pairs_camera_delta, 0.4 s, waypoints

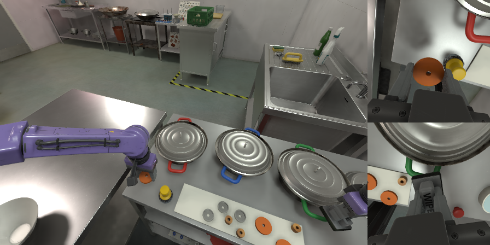R 483 283 485, 0 71 70, 100 -4 4, 21. L -144 200 603, 0 72 70, 98 16 -16, 53. Base. Camera 681, 0 -72 -70

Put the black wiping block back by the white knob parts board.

R: position x=-9 y=+71 z=-17 rotation rx=-0.6 ry=-37.4 rz=-36.8 grip=-21 | L: position x=+0 y=+0 z=+0 grip=-10 | base forward=+0 left=+0 turn_left=+0.0
